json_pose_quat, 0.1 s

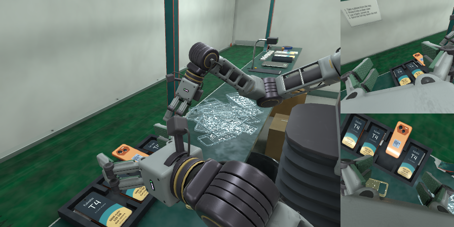R 577 76 198, 34 24 -91, 25 -95 -16, 112. L 460 432 314, 94 -30 -17, -29 -95 9, 112. Camera 202 712 565, 47 -77 -43, -86 -52 -2
{"right": {"position": [0.577, 0.076, 0.198], "rotation": [0.104, -0.971, -0.111, -0.185], "gripper": 0.112}, "left": {"position": [0.460, 0.432, 0.314], "rotation": [0.131, 0.759, -0.083, 0.632], "gripper": 0.112}}

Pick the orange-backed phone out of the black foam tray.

{"right": {"position": [0.592, 0.115, 0.177], "rotation": [0.046, -0.982, -0.072, -0.170]}, "left": {"rotation": [0.131, 0.758, -0.084, 0.633]}}
